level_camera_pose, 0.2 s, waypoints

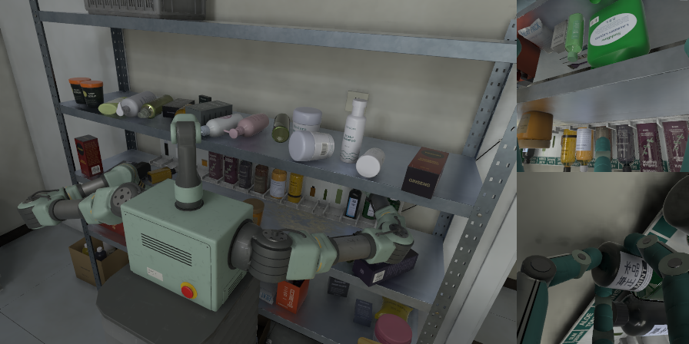R 535 575 1170, 45 29 85, -14 96 -25, 31, tips 0 -10 146, 27 15 153, -25 15 152. L -362 740 1095, 43 85 30, -85 27 45, 142, tips 0 82 147, 71 -41 147, -71 -41 147. Base. Camera 1766, 2 44 90, 100 -5 0
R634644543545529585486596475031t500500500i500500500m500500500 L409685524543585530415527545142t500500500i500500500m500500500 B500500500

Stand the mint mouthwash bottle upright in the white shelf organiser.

R633644543545529585486596475016t500505498i486493496m514493496
